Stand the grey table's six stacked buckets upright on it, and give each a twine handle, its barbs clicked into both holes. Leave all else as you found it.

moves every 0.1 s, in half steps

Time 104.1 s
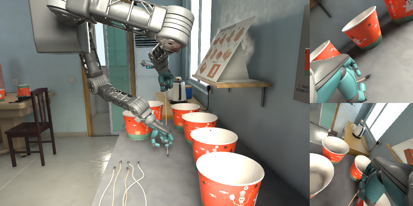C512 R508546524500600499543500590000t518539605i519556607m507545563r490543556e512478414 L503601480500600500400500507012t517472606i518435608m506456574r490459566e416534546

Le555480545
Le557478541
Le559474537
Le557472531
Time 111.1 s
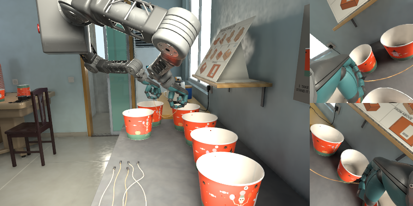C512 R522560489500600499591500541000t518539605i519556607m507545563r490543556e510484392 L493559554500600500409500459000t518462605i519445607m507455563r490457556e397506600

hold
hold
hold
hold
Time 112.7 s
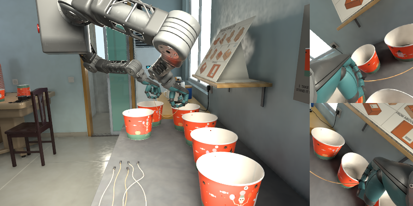C512 R524560496504600503590495544000t519539605i519556606m507545563r490543556e511485395 L494559559505600502410505456000t518462605i519445607m507455563r490457556e396505601

R532504601517484482500 L501504579508484476500
R536504613520482479500e510524573 L500504589509482474500
R540506616520484479500e507522575 L505506586509482474500
R538522610520484487500e498528576 L523522566503486476500
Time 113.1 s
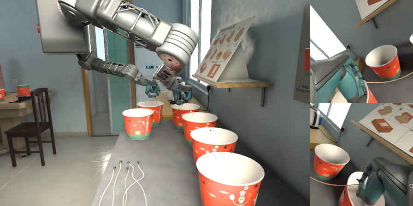C512 R533562520517597518582476553000t519539605i519556606m507545563r490543556e513491410 L496561577523597509420524446000t518462605i519445607m507455563r490457556e386501603

R535538605519486492500e491532576 L546540546498494479500t502484491i504518485
R540546598513490498500e488530583 L575546532495500486500
R549544597509494503500e486524594 L597542526496502493500
R562534598e481514604 L613530527
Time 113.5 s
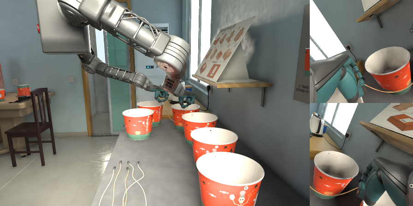C512 R542571542516595527578471556000t519539605i519556606m507545563r490543556e511497429 L513570584531595507422529444000t518462605i519445607m507455563r490457556e394507599

R566524593e477504609 L611520529499502498500
R554514572e478498592 L587510525
R538508549e480496567 L558506518
R518506524502500499500e487498535 L529504507
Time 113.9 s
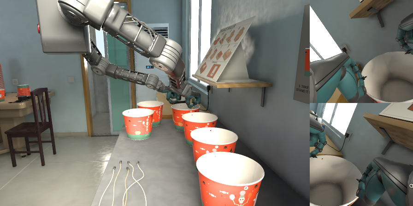C512 R553574557516595527578471556000t519539605i519556606m507545563r490543556e506497449 L530573589531595506422529445000t518462605i519445607m507455563r490457556e409510594

Re495500511
R500500500
hold
hold
R490498492500510500500 L495498503500508500500
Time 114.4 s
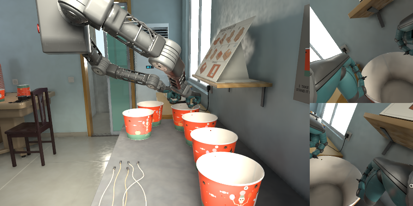C512 R553574557516595528578470556000t519539605i519556606m507545563r490543556e506497450 L531573589531595506422530445000t518462605i519445607m507455563r490457556e410510593

R478498486500520500500 L488498508500520500500
R466498482500528500500 L482496512500528500500
R462494480498534501500 L482494512498532501500
R463494477498536501500 L482492512498534501500
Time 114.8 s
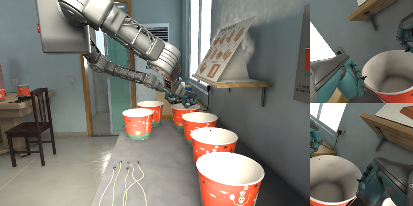C512 R548574554520595525586471542000t519539605i519556606m507545563r490543556e504500448 L528572591532595501414529458000t518462605i519445607m507455563r490457556e406505599

R465496480500534500500 L486492512499532498500
R483502492500524500500 L512500511499524498500
R503506508500514500500 L543508507498516501500
R521508517500508500500 L566508501e570486489
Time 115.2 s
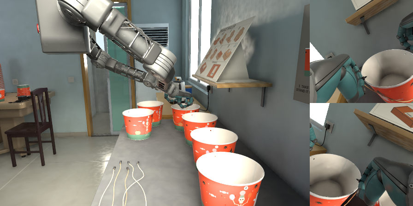C512 R542573551525595520593471523000t519539605i519556606m507545563r490543556e501503450 L528572593531595494407529476000t518462605i519445607m507455563r490457556e409498603

R524510518 L564508502e567492481
R512506511 L537506501e540498485
R504502502 L512502499e513500494
hold
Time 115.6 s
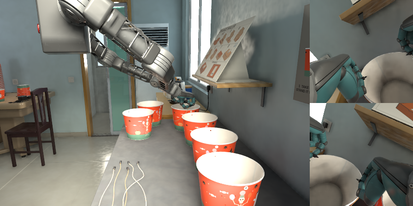C512 R546575554525595520593471521000t519539605i519556606m507545563r490543556e499503454 L539573593531595493407529478000t518462605i519445607m507455563r490457556e419497600

hold
hold
hold
R508498483 L495500521502498499500t501484492i504518484
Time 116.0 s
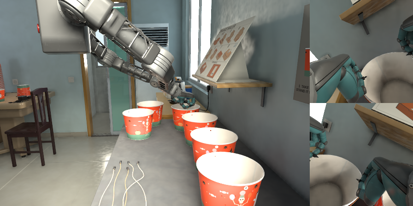C512 R546575553525595520593471521000t519539605i519556606m507545563r490543556e499503454 L539573593531595493407529478000t518462605i519445607m507455563r490457556e419497600

R515498465e522494465 L491500540501494497500
R516504460500506500500 L490506546499490498500t502481488i504518487
R513512465500512500500t502519487i504483489 L494514538500486500500
R507526478498516501500 L497524524501484502500
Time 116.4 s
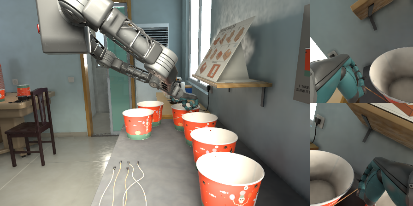C512 R549577545526595518594471516000t519540605i519556607m507545563r490543556e502503449 L537575603532595496409530470000t518462605i519445607m507455563r490457556e417499600

R505532489498514501500 L500532507500486500500
R501528502500508500500 L501530502500492500500
R499520503 L500522500
R499510503 L502510499
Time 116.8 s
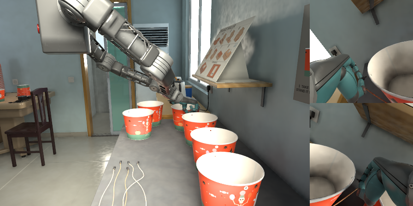C512 R550582545527595516595471511000t519540605i519556607m507545563r490543556e498505452 L537581603532595498411529465000t518462605i519445607m507455563r490457556e418504596

R501504504 L502504496
R495502518 L505500482
R492500527 L507500471
R493498522 L504500478
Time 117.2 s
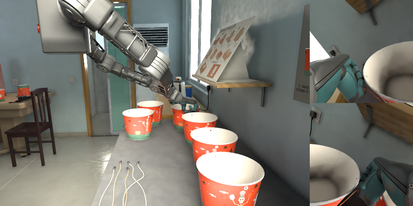C512 R549582548527595516595471511000t518540605i519556607m507545563r490543556e496505456 L538581599532595498411529465000t518462605i519445607m507455563r490457556e418505595

hold
R496500505500500500500
R496500505
hold
hold
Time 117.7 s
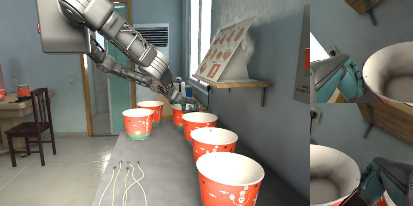C512 R549582549527595516595471510000t518540605i519556607m507545563r490543556e496505457 L538581599532595498411529465000t517461605i519445607m507455563r490457556e418506594

hold
R496502508506504501500 L500502490496494498500
R493502512511508502500 L500504486492488496500
R488504515511508502500 L501504480489488495500
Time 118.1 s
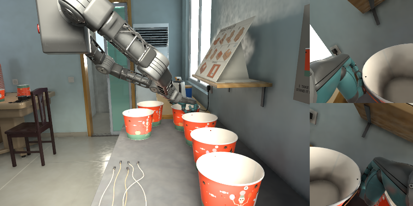C512 R549582549528594519596471505000t517540605i519556607m507545563r490543556e495506458 L538581599534594496414529459000t517461605i519445607m507455563r490457556e417508593

R488502518510508500500 L503504476489490495500
R487500521 L504502473493494497500
R487500523504502502500 L504502473496496498500
R487500523 L506502474
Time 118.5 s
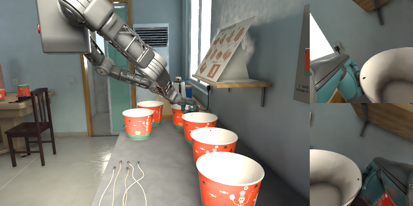C512 R549583551528593522596471499000t516540604i519557607m507545563r490543556e493506460 L538581597536593495417529453000t515461604i519445608m507455563r490457556e415510591

R484498523 L507502471e507502493
R484498523
R485498520500496500500 L505502475500504500500
R486498515497494499500 L505502479503506501500
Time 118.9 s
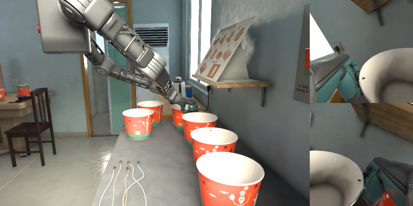C512 R549583552528593522596471499000t515541604i519557607m507545563r490543556e492506461 L538581597536593495417529453000t513461604i519445607m507455563r490457556e416510591

R491500504494492499500 L504502488504510502500
R494498502493490500500 L502502492507512503500
R496498501491490501500 L502500496507512503500
R497500499493494500500 L502500496506508501500
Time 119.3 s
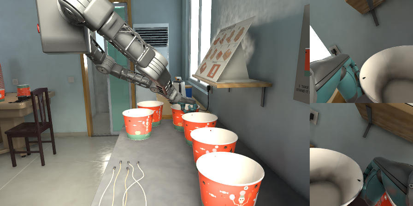C512 R548582551527595519596471507000t516540604i519557607m507545563r490543556e493506459 L538581597534594496413530461000t515461605i519445608m507455563r490457556e417508593

hold
hold
hold
Rt503514492i503485491 Lt504486492i503515491
R498500501t501505498i501494498 L501502497t501495497i501506497
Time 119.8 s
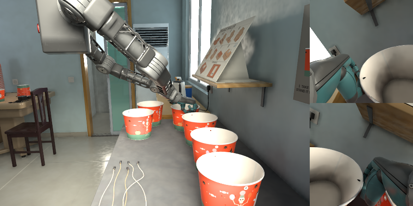C512 R548582551527595518596471507000t516540604i519557607m507545563r490543556e493505460 L539581597534594497413530461000t515461605i519445608m507455563r490457556e417507593

R499500498t500499500i500501500 L499502498t500501500i500499500
R499500496t500497500i499503500 L498502501t500503500i500497500
R500502493t500495499i499505499 L496502505t500505500i499495500
R504500488t501489502i499508500m500499505r500498504 L496500512t501510502i498490500m500501505r500502504
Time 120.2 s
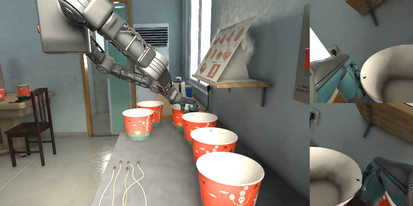C512 R548582550527595518596471507002t516536604i518561607m507545563r490543556e494506458 L538581598534594497413530462003t514465605i518441608m507455563r490457556e417507593

R504492485m500498507r500497506e517494479 L497492517t502508502i499491500m500501506r500501505
R503480483t501494501i499503500m500499508r500497507e524492472 L495480518i499495500m500500506r500501505
R497462485t501499500m500500506r500499506e527490465 L489460512t502501500m500500506r500501505
R485446488m500501504e527490462 L481446503i500501500m500500505r500501505
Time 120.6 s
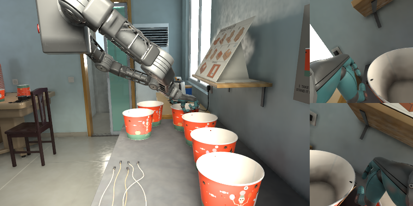C512 R548576546527595518595471507011t517528606i517566607m507543572r490540564e499504453 L536575601534594497413530461012t517472606i517434608m507456571r490459563e415505597

R462444490e521492464 L461446493r500501504
R441456487500500500500e514498467 L442454482m500500502
R441478480m500500501r500500501 L440472473499502503500
R450498469498500501500 L451488463501504504500
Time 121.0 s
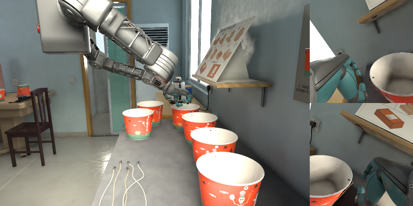C512 R538568544527594518595471507011t517529606i517566607m507544574r490540566e502504445 L526567597533594497412530462012t517472606i517434608m507456574r490460566e403500603

R445512448498500504500 L446494442501506509500
R429522427494500506500e502518438 L429494420502510513500e458484516
R420530414494502509500e500516432 L417496409504512517500e462480516
R424532409494502509500e495516431 L417496406504514517500
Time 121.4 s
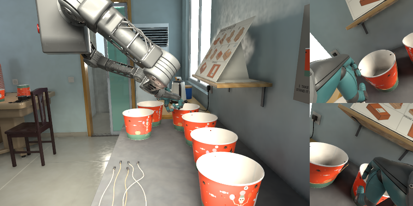C512 R523572529523596516597475508011t517529606i517566607m507544574r490540566e502508433 L511566582525597497408523468012t517472606i517434608m507456574r490460566e395497606

R426536408492502510500e490516432 L419496405503516519500
R426536408493502512500e487514434 L418498404505516521500
R427536410493502512500e485512435 L418496404503516519500
R427536407491502511500e483510436 L418496404503516519500
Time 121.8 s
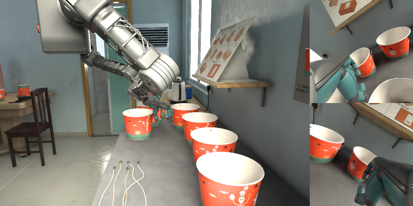C512 R505581506515598510599484507011t517529606i517566607m507544574r490540566e500511418 L490564558510600498402509481012t517472606i517434608m507456574r490460566e390496607

R426536408491502511500e481510440 L420498407504514517500
R424534409492502510500e480508441 L425498411503510515500
R424532409492502510500e478506442 L440498429501506509500
R421532408492502510500e476504444 L460498452501504504500
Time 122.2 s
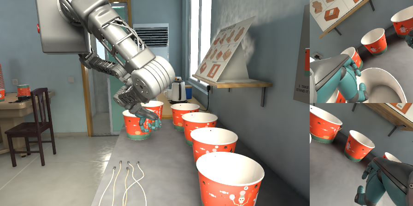C512 R488587485507600504599492507011t517529606i517566607m507544574r490540566e495513404 L475564542501600500401501488012t517472606i517434608m507456574r490460566e388499605

R422532410493502512500e475502445 L479500476
R426534408494502509500e473500446
R432538411494500506500e472498449
R440542415496500505500e474496455
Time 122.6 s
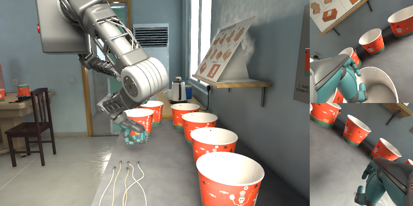C512 R471595466501600500600499506011t517529606i517566607m507544574r490540566e489513393 L473564540501600500401501488012t517472606i517434608m507456574r490460566e388500604

R458538432
R479530454
R493516478498500501500
hold
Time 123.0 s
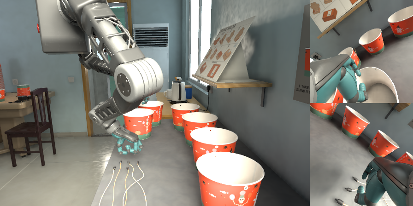C512 R467600457500600499600500506011t517529606i517566607m507544574r490540566e486512387 L474564540500600500401500488012t517472606i517434608m507456574r490460566e388500604

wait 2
R500500500
R501502502500502500500t500503500i500496500
R508514509500508500500t501505498i501495498m500500499r500500499
R518528517501514502500t500503500i500497500m499500500r500501500
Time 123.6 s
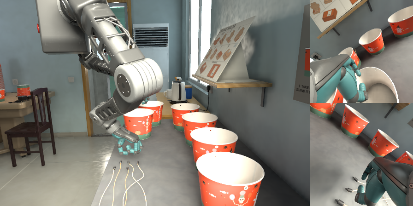C512 R468601458500600499600500503007t517531606i518563607m507544574r490540566e485513388 L474564540500600500401500488012t517472606i517434608m507456574r490460566e388500604

R527544515503516501500t501505498i501495498m500500499r500500499
R533552506502514499500t500500501i500500501m500500501r500500501e497516524
R525544498500508500500t501503498i501495498m500500499r500500499
R520528494t500497501i500501501m500500501r500500501
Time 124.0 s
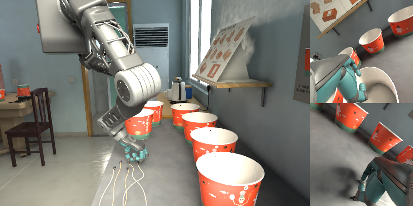C512 R473610460500600500600500494003t518534605i518560607m506543574r490540566e485516393 L474564540500600500401500488012t517472606i517434608m507456574r490460566e388500604

R510516493t499498501i499502501
R506510494i499503502
hold
R502506496i499503502
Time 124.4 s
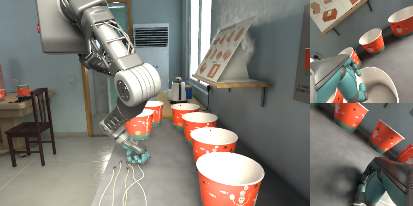C512 R475613459500600501600500494004t518533605i518559606m506543574r490540567e485516392 L474564540500600500401501488012t517472606i517434608m507456574r490460566e388500604

Ri499503503
Rt500499502i499504503
Rt500504502i500498503
Rt500504501i500497502
hold
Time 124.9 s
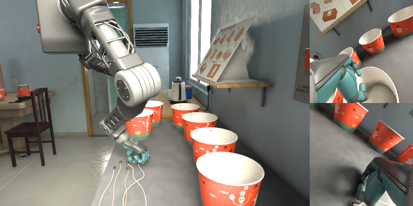C512 R475613459500600501600500494000t518535606i519557607m506543574r490540567e485516392 L474564540501600500401501488012t517472606i517434608m507456574r490460566e388500604

Rt500501500i500496501
Rt501505497i501495498m500500499r500500498
Rt502513492i503488493m500500497r500500497
Rt503519487i504484488r500500497
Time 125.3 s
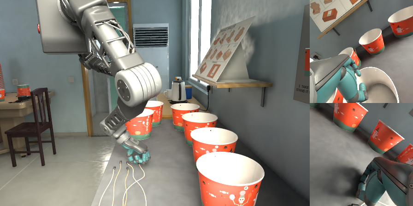C512 R476613459500600501600500493000t518537605i519555606m507543573r490540565e485516392 L474564540501600500401501488012t517472606i517434608m507456574r490460566e388500604

Rt502518489i504484489m500500497r500500497
Ri504483489m500500497r500500497
R493504497t502517491m500500497r500500497
Rm500500497r500500497
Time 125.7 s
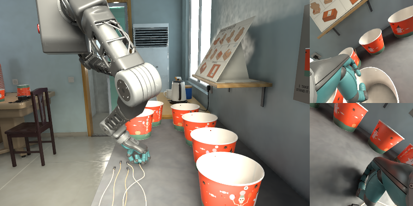C512 R476613459500600501600500493000t518539604i519555606m507544569r490540561e485516392 L474564540501600500401501488012t517472606i517434608m507456574r490460566e388500604

R494502499m500500497r500501497
R494500499
R494492499i504482488m500500497r500501498
R497484499
